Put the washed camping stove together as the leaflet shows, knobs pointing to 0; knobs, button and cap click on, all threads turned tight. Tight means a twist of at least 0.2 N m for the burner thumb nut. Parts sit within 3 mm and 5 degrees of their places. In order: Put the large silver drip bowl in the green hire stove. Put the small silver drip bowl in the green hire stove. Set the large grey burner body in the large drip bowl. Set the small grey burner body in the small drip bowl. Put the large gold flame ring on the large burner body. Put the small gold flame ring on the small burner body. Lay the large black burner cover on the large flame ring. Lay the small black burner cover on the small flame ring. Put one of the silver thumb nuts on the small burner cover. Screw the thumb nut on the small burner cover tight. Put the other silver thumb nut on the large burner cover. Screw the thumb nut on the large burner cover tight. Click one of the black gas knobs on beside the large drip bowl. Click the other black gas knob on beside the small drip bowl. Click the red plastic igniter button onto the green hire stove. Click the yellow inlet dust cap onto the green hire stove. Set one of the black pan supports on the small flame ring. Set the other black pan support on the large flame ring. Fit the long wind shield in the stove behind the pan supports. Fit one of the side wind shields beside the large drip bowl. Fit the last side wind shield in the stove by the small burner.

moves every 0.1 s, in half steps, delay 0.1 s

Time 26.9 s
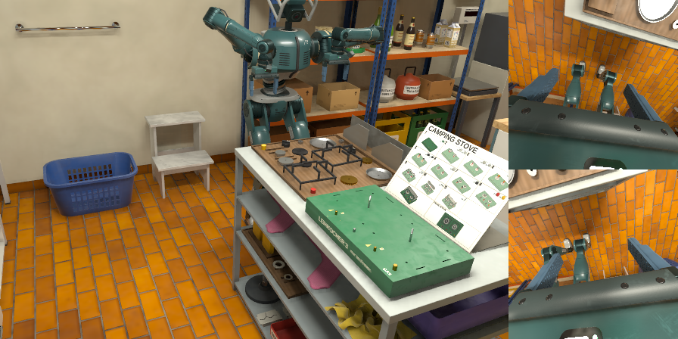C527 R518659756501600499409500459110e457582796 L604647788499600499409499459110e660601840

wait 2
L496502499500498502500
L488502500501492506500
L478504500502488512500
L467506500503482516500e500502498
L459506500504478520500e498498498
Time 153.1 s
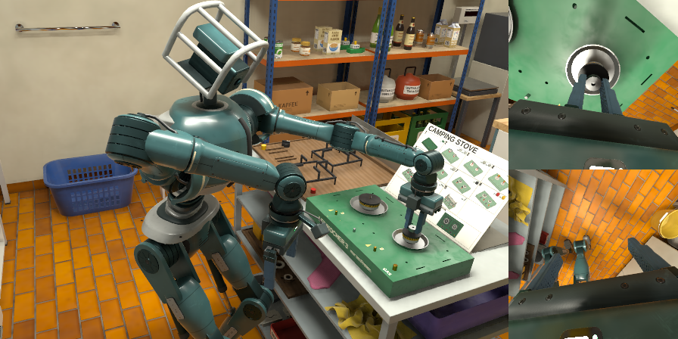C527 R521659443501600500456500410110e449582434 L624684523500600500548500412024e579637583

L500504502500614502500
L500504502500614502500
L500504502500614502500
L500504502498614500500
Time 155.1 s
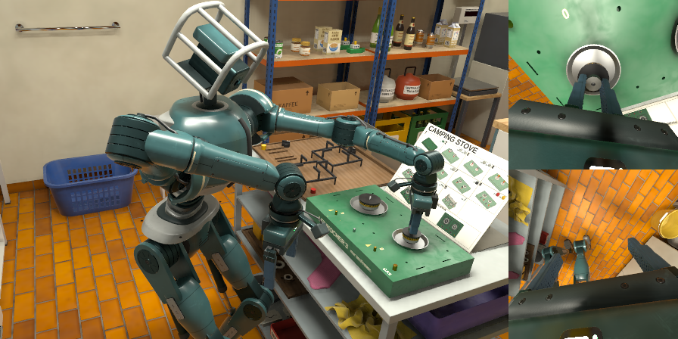C527 R521659443501600500456500410110e449582434 L624684523500600500543500590024e579633583

L498504500500570500500
hold
hold
hold
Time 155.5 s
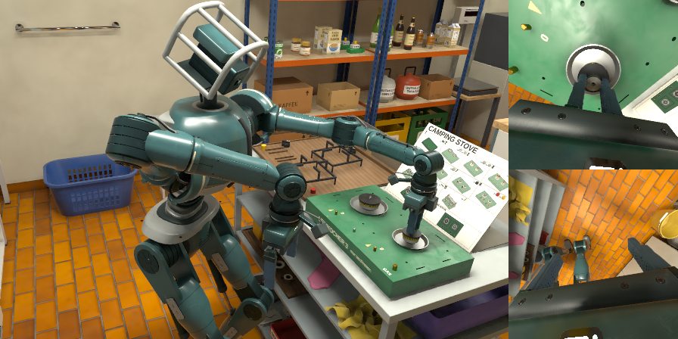C527 R521659443501600500456500410110e449582434 L624684523500600500568500573024e579633584

L498504502500500502510
L498504502500500502509
hold
hold
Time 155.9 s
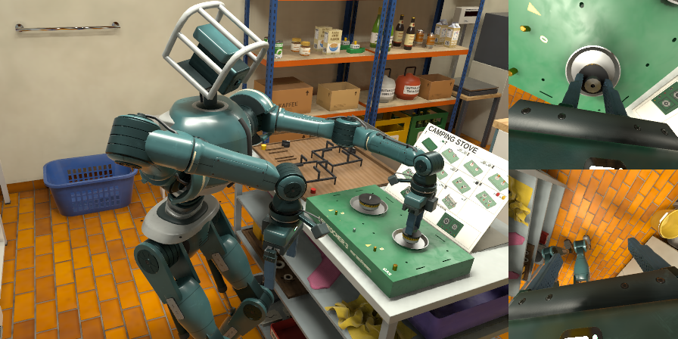C527 R521659443501600500456500410110e449582434 L624684524499600500569501573034e579633584

L500498498500476500500
L502498498500432498500
L500500500500398498500e502498502
L500500500500386500500
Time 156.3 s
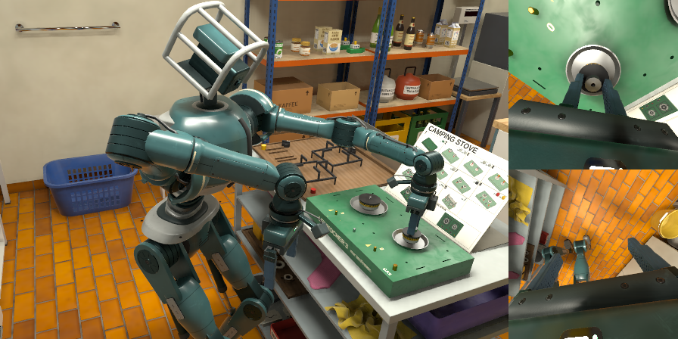C527 R521659443501600500456500410110e449582434 L624684523500600500533500594033e579633584

L500500500500386500500
L500502500500386500500
L500500500500386500500e502500498
L500498500500386500500
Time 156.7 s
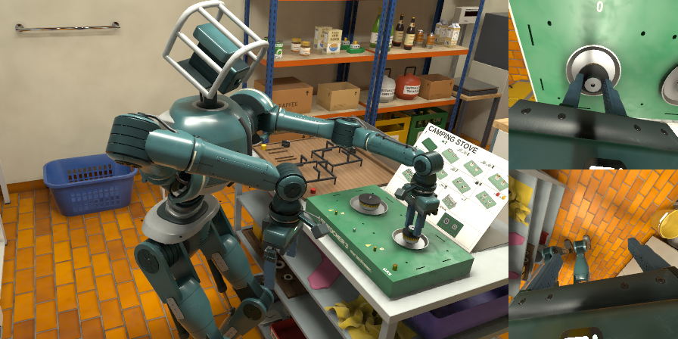C527 R521659443501600500456500410110e449582434 L624684523500600500454500589033e579634584

L500498500500386500500
L500500500500384500500
L500500500500386500500e501502496
L500500500500386502500
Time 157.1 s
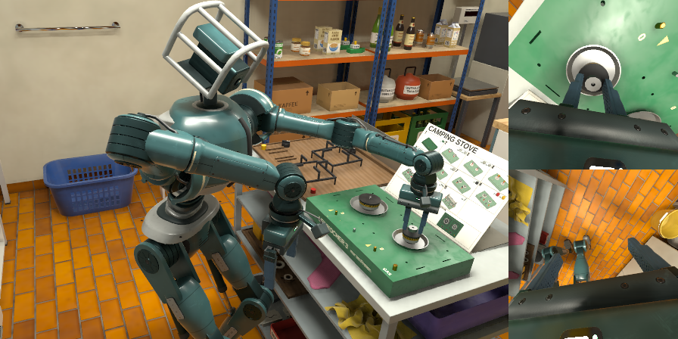C527 R521659443501600500456500410110e449582434 L624684523500600500404500527033e579635584

L500500500500384500500
L500500500502384500500e499502496
L500500500500386500500
L500500500500386500500
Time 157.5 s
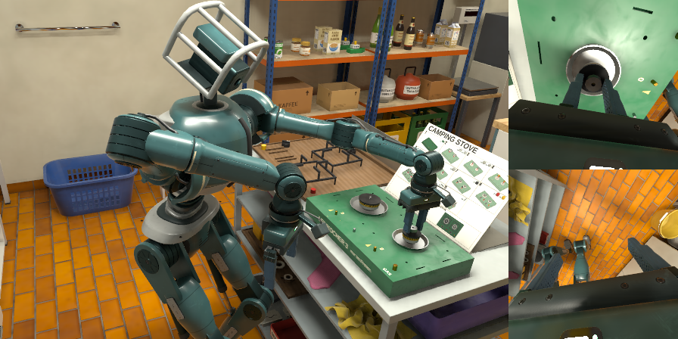C527 R521659443501600500456500410110e449582434 L624684523500600500415500447033e579635583

L500500500500386500500e500498500
L500500500500386500500
L500498500500386500500
L500500500500384500500
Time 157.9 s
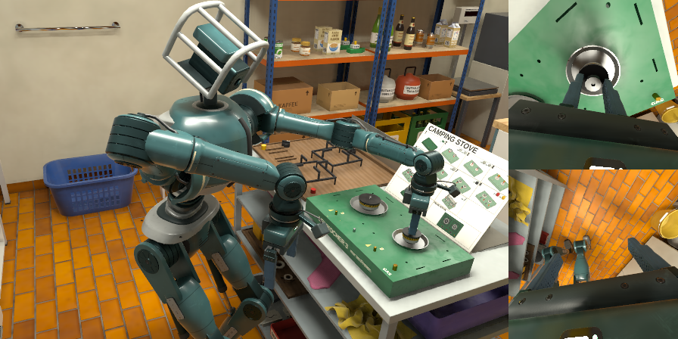C527 R521659443501600500456500410110e449582434 L624684523500600500480500402033e579636583

L500500500500384500500
L500500500500386500500
L500500500500386500500e500502500
L500500500500386500500
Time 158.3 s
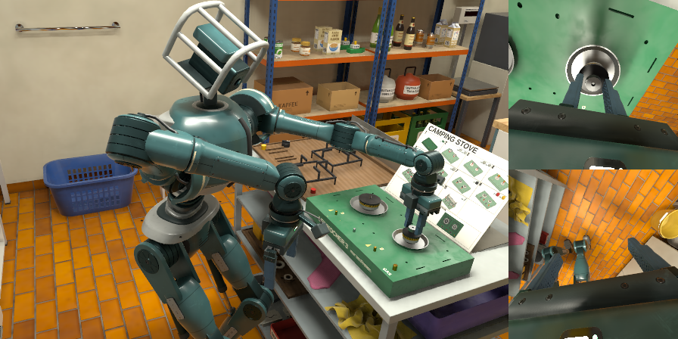C527 R521659443501600500456500410110e449582434 L624684523499600500559500419033e579637583

L500500502500384500500
L500500500500386500500
L500500500502386500500e498502498
L500500500502386500500
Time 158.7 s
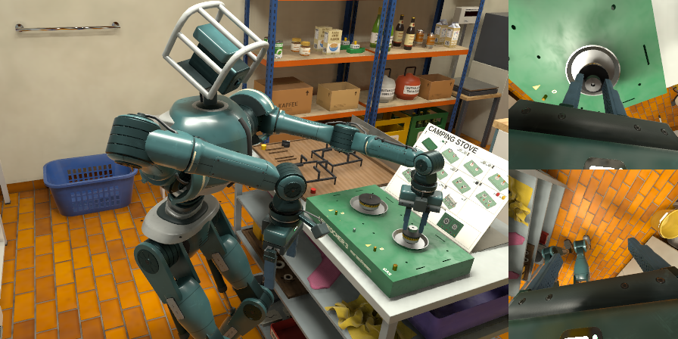C527 R521659443501600500456500410110e449582434 L624684523499600500599501488033e578638582

L500500500500410498500
L500500500500454500500
hold
hold
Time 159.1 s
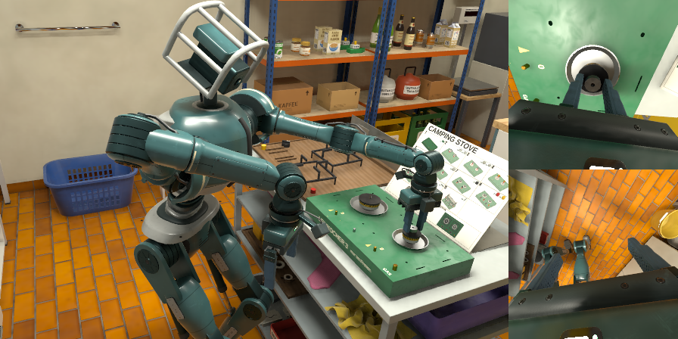C527 R521659443501600500456500410110e449582434 L624684524499600500596501529033e578639582

hold
L500500498500500498467
hold
L500502500500500500500
hold
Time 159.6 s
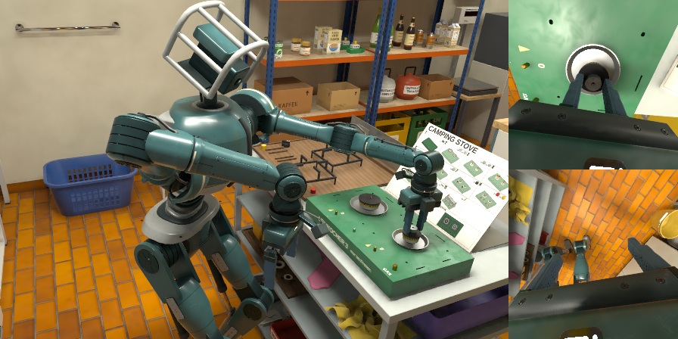C527 R521659443501600500456500410110e449582434 L624684523500600500596500529033e578639582

hold
hold
hold
hold
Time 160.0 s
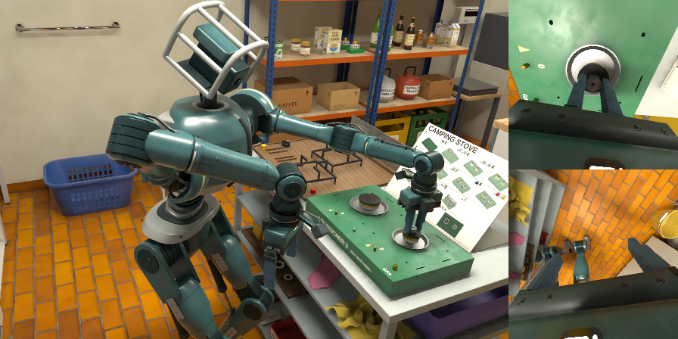C527 R521659443501600500456500410110e449582434 L624684523500600500596500529024e578639582

L500498500500524500500
L500500500500568500500
L500500500500602500500
L500500500500614500500e503488504
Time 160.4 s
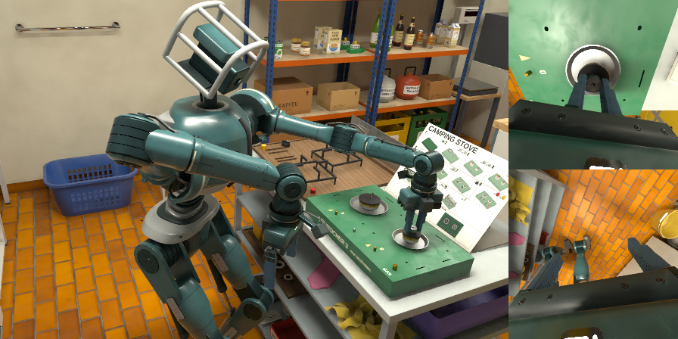C527 R521659443501600500456500410110e449582434 L624684523500600500600500498024e578638582

L500500500500614500500
L500500500500614500500
L500500500500614500500
L500500500500616502500
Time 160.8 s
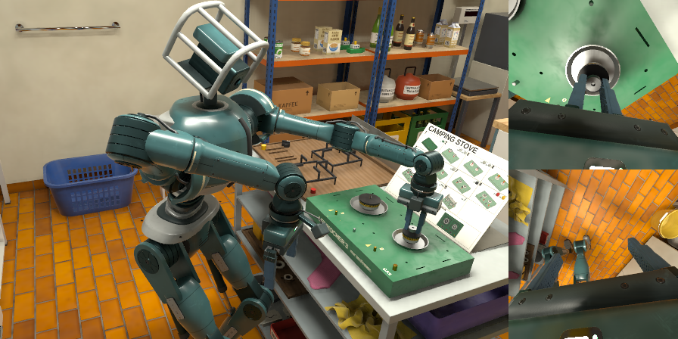C527 R521659443501600500456500410110e449582434 L624684523500600500567500426023e579637583

L500500500500616502500
L500500500500614500500e502492502
L500500500500614500500
L500500500500614502500
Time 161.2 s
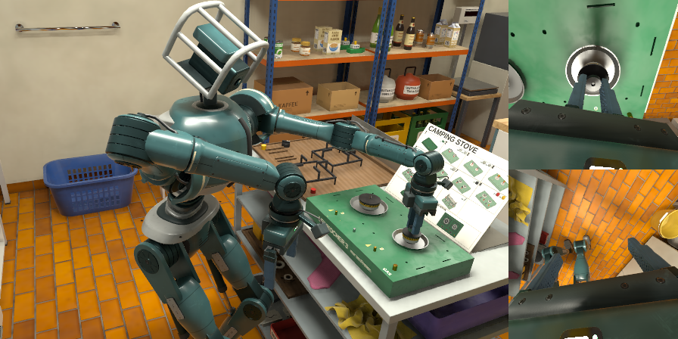C527 R521659443501600500456500410110e449582434 L624684523500600500491500400023e579636583

L500500500500616502500
L500500500500616500500e501490504
L500500500500614500500
L500500500500614500500
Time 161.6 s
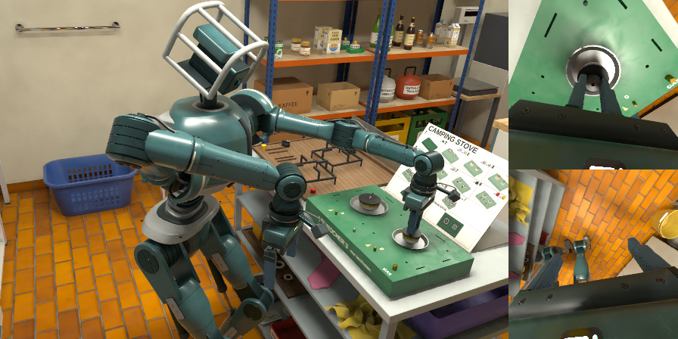C527 R521659443501600500456500410110e449582434 L624684523500600500421500439023e579634583

L500500500500614500500
L500500500500616502500
L500500500500616500500
L500500500500614500500
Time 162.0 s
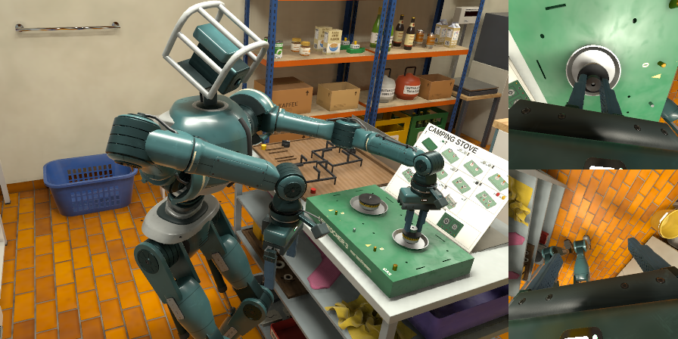C527 R521659443501600500456500410110e449582434 L624684523500600500401500517023e579635583

L498500500500614502500e499492504
L500500500500616502500
L500500500500616502500
L500500500500614500500
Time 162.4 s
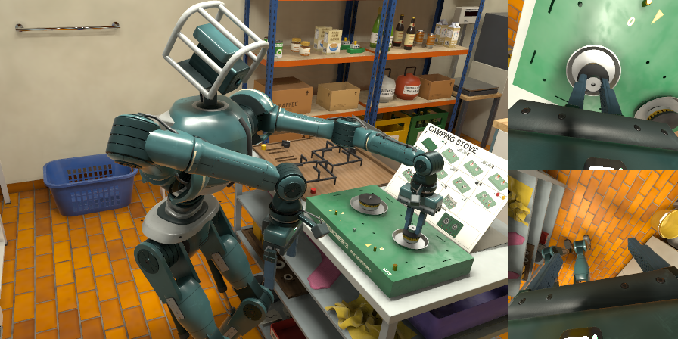C527 R521659443501600500456500410110e449582434 L624684523500600500445500584023e579634583

L498500500500614500500
L498500500500616502500e500494500
L498500500500616502500
L500500500500614502500
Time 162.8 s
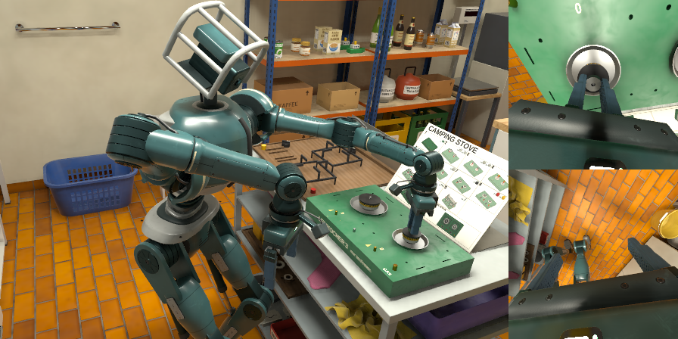C527 R521659443501600500456500410110e449582434 L624684523500600500524500597023e579633584

L500500500500590500500
L498500500500546500500
hold
hold
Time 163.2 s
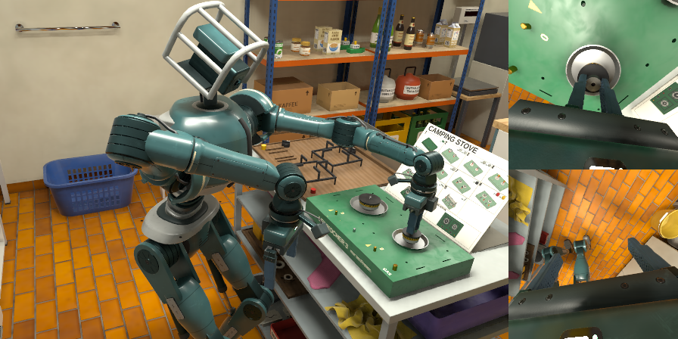C527 R521659443501600500456500410110e449582434 L624684523500600500569500573023e579633584

L500500500500500500510
hold
hold
hold
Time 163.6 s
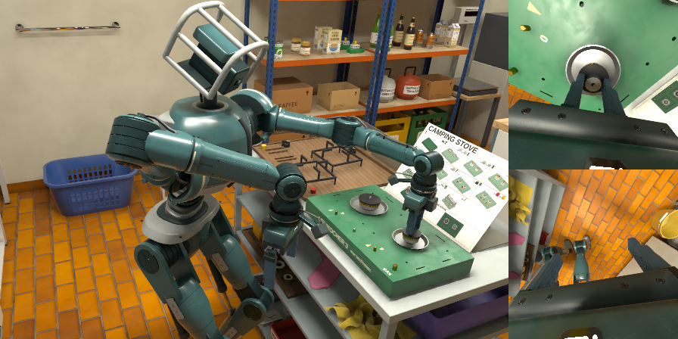C527 R521659443501600500456500410110e449582434 L624684523500600500569500573033e579633583

L500500500500492500500
L500500500500454500500
L500500500500412500500e500498500
L500500500500390500500
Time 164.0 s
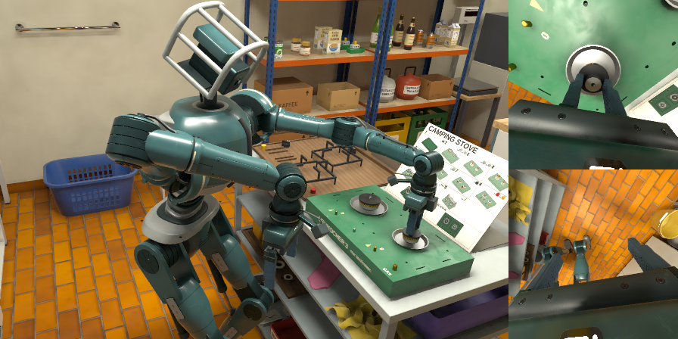C527 R521659443501600500456500410110e449582434 L624684523500600500552500586033e579633583

L500500500500386500500
L500500500500386500500
L500500500500386500500e502498498
L500500500500386500500
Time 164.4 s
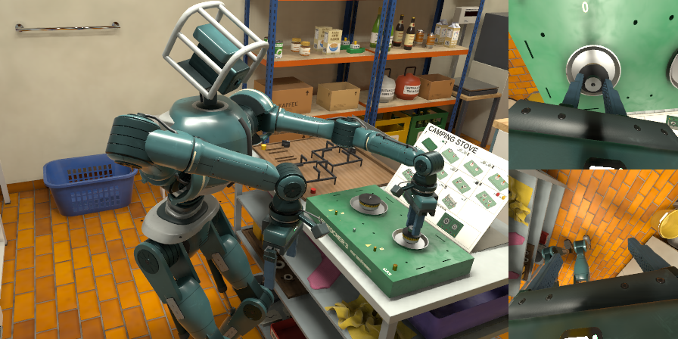C527 R521659443501600500456500410110e449582434 L624684523500600500473500596033e579634583

L500500500500384500500
L498500500500386500500
L500500500502386500500
L500500500502386500500e499500496
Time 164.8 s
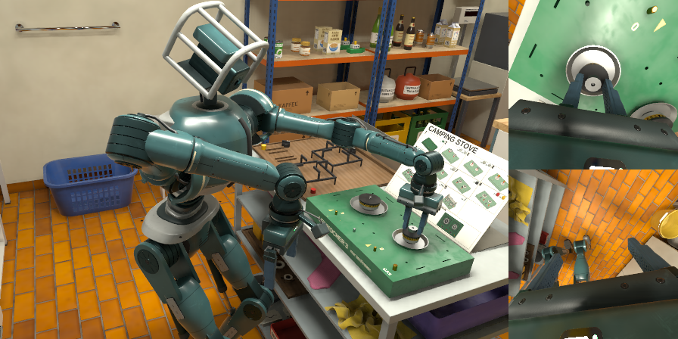C527 R521659443501600500456500410110e449582434 L624684523500600500411500546033e579635583

L500500500500386500500
L500500502500386500500
L500500502500384500500e500500502
L500500498500386500500
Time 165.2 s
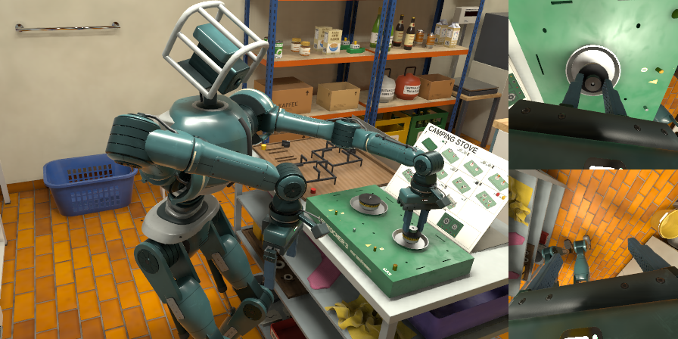C527 R521659443501600500456500410110e449582434 L624684523499600500406500466033e579635583

L500500500500386500500
L500500500500384500500
L500500500500386500500
L500500500500386500500e502500498
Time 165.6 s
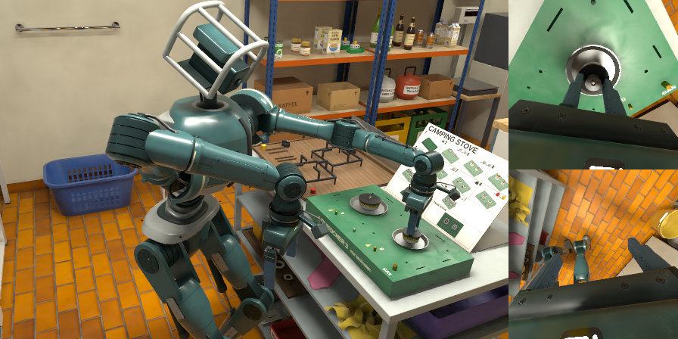C527 R521659443501600500456500410110e449582434 L624684523500600500461500408033e579636583

L500500500500386500500
L500498500500384500500
L500500500500386500500
L500500500500386500500
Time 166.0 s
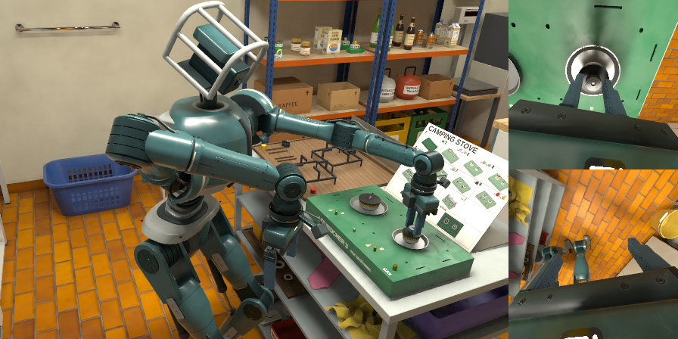C527 R521659443501600500456500410110e449582434 L624684523499600500541500409033e579637583

L500500500500384500500e500502500
L500500500500386500500
L500500500502386500500
L500502500500386500500
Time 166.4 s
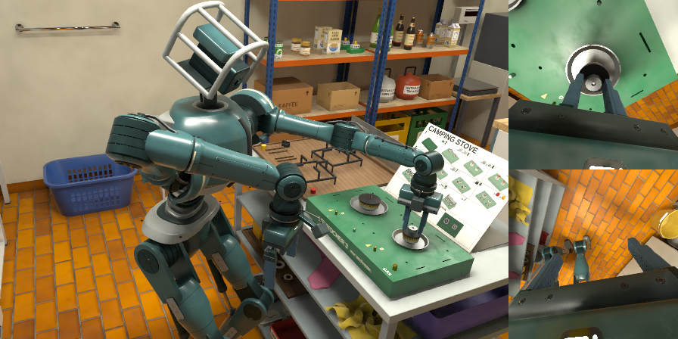C527 R521659443501600500456500410110e449582434 L624684523499600500595500468033e578638582

L500502500500392500500e500506498
L500500500500430500500
hold
hold
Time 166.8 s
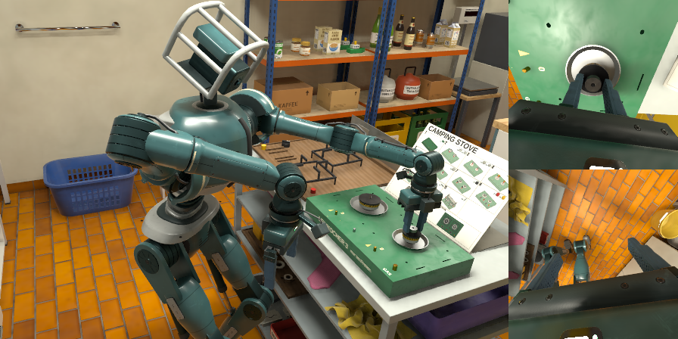C527 R521659443501600500456500410110e449582434 L624684523499600500596501529033e578639582

L500500500
L500500500500500500467
hold
hold
hold
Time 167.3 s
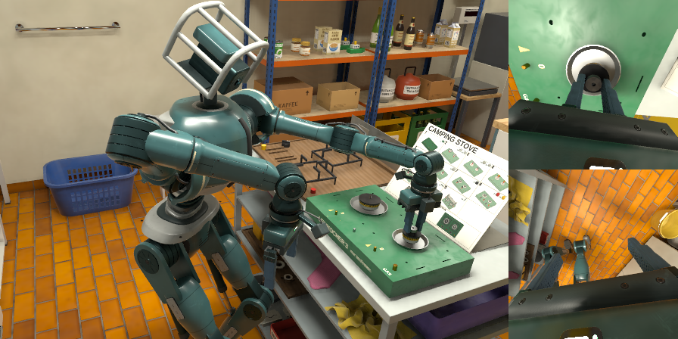C527 R521659443501600500456500410110e449582434 L624684523499600500596501529025e578639582

L500500500500508500500
L500500500500546500500
L500500500500588500500
L500500500500610500500e502490502
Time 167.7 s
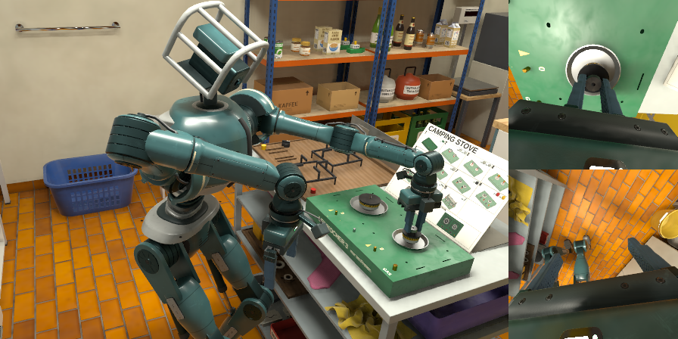C527 R521659443501600500456500410110e449582434 L624684523499600500600501508025e578639582

L500500500500614500500
L500500500500614500500
L500500500500614500500
L500500500500614500500
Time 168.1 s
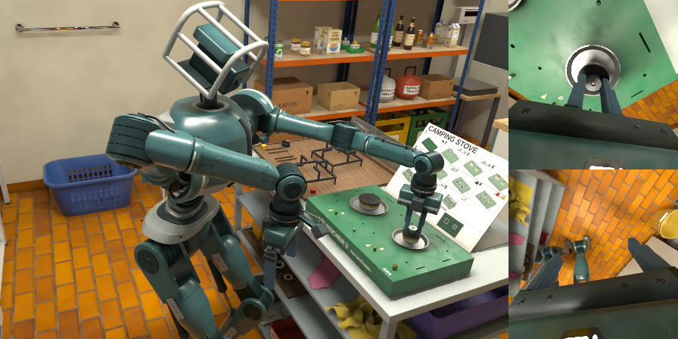C527 R521659443501600500456500410110e449582434 L624684523500600500574500433025e579637583

L500500500500614500500e502490502
L500500500500616500500
L500500500500616500500
L500500500500614502500
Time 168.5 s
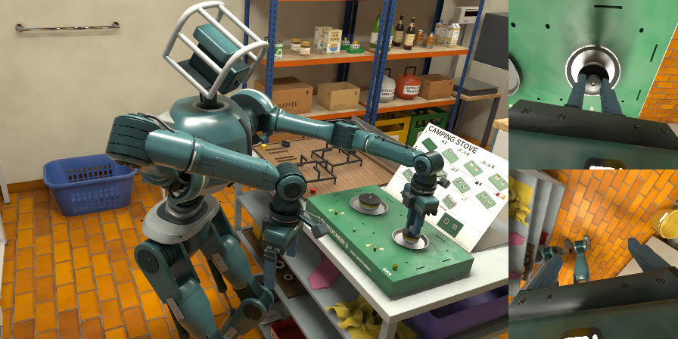C527 R521659443501600500456500410110e449582434 L624684523500600500500500400025e579636583

L500500500500614502500
L500500500500614500500
L500500500500616500500e501490504
L500500500500616500500
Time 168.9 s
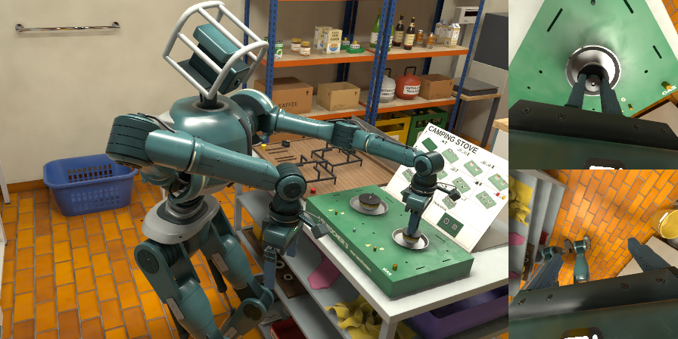C527 R521659443501600500456500410110e449582434 L624684523500600500427500431025e579635583

L500500500500616500500
L500500500500614500500
L500500500500614502500
L500500500500614502500
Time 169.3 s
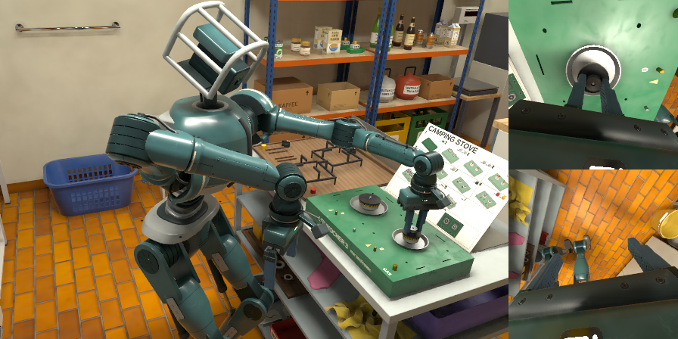C527 R521659443501600500456500410110e449582434 L624684523500600500400500507025e579635583

L500500500500614500500e501492504
L500500500498616500500
L500500500498614502500
L500500500500614500500
